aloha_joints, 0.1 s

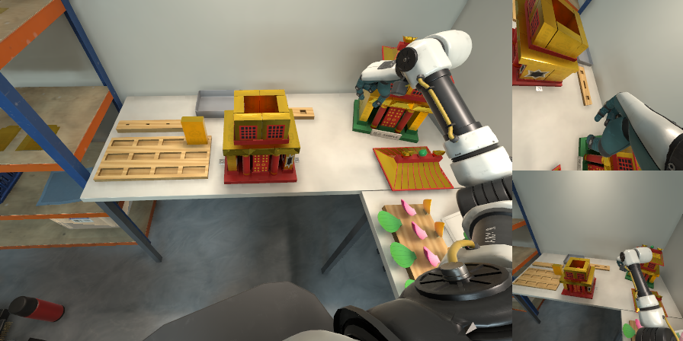R joints 26 61 91 63 -73 -27, 513 -552 265, 12 -24 -96, 92 39 2, 17, tips 15 23 124, 15 66 125, 6 44 73, -10 40 65, -21 39 59. Torso joints 339. Base. Camera 82 -34 692, 56 -23 -79, -36 -93 1
[0.445, 1.057, 1.583, 1.094, -1.267, -0.476, 0.17, 0.015, 0.023, 0.124, 0.015, 0.066, 0.125, 0.006, 0.044, 0.073, -0.010, 0.040, 0.065, -0.021, 0.039, 0.059, 0.339, 0.000, 0.000, 0.000]

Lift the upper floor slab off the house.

[0.584, 0.923, 1.594, 1.067, -1.421, -0.618, 0.16, 0.015, 0.025, 0.124, 0.015, 0.067, 0.125, 0.006, 0.044, 0.073, -0.010, 0.040, 0.066, -0.021, 0.039, 0.060, 0.339, 0.000, 0.000, 0.000]
